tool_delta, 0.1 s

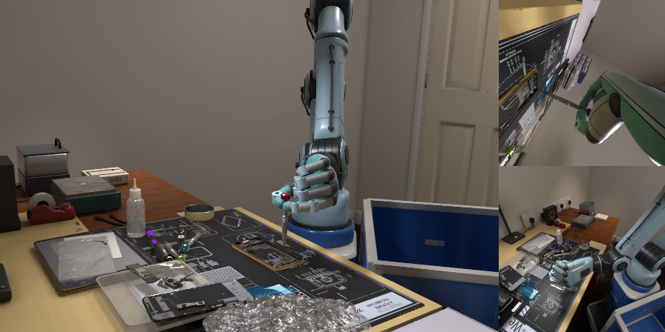R 59 243 807, -83 16 -53, 53 -5 -85, 0, tips 22 45 127, 23 64 129, 8 53 75, -12 51 67, -26 49 61. Camera 361, 0 21 98, 100 -2 0

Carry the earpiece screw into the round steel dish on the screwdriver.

R501497500529498504500t503513494i503485490m500500500r500500500l501499500
